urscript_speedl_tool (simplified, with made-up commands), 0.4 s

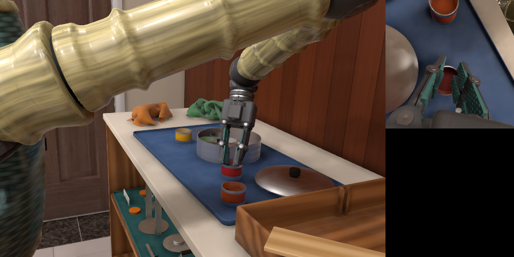R 106 327 873, -16 90 -40, -93 0 38, 25. Camera 386, 1 28 96, 100 -3 0

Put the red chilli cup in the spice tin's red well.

speedl(in_tool([0.027, 0.004, -0.124, -0.03, 0.00, 0.06]), a=5)
rq_move(199)
